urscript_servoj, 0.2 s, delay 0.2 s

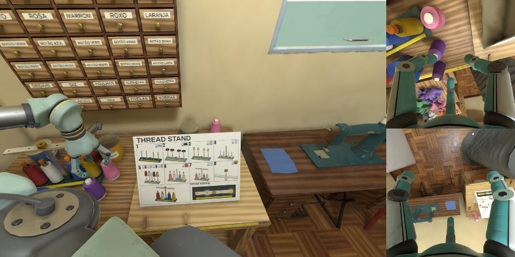R joints 155 56 -114 102 -110 149 76, 335 -337 1405, 0 0 -100, 0 100 0, 142, tips 0 -82 147, 71 41 147, -71 41 147. L joints 64 115 -82 121 -113 86 -58, 187 557 1048, -2 -1 -100, 77 -63 -1, 61, tips 0 39 147, 34 -19 146, -33 -19 146. Torso joints 489. Base. Camera 92 49 1534, 63 43 -65, 57 -82 0
servoj([2.6996, 0.9762, -1.9890, 1.7805, -1.9277, 2.6083, 1.3220]) # right
rq_move(0) # right
set_thumb([0.000, -0.082, 0.147]) # right
set_index([0.071, 0.041, 0.147]) # right
set_middle([-0.071, 0.041, 0.147]) # right
servoj([1.1165, 2.0143, -1.4297, 2.1170, -1.9654, 1.4930, -1.0120]) # left
rq_move(145) # left
set_thumb([0.000, 0.039, 0.147]) # left
set_index([0.034, -0.019, 0.146]) # left
set_middle([-0.033, -0.019, 0.146]) # left
set_torso([0.489])
set_base([0.000, 0.000, 0.0000])

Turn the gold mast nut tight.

servoj([2.6990, 0.9759, -1.9890, 1.7795, -1.9276, 2.6079, 1.3217]) # right
servoj([1.1148, 2.0402, -1.4141, 2.1628, -1.9597, 1.5061, -0.9969]) # left
set_thumb([0.000, 0.038, 0.147]) # left
set_index([0.034, -0.020, 0.146]) # left
set_middle([-0.033, -0.020, 0.146]) # left
set_base([0.000, 0.000, 0.0006])
